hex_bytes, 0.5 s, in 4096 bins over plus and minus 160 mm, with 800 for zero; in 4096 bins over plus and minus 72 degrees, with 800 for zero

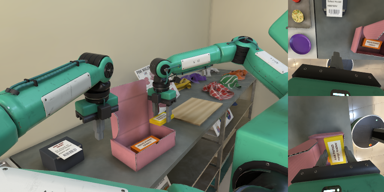R 62 358 752, 1 100 0, 76 -1 -65, 54. L -146 299 522, -9 99 10, 72 -1 69, 0. Base. Camera 501, -1 33 94, 100 4 0

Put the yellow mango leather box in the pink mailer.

5757078178027FC8829607FF7FA800800800800FEF800800800
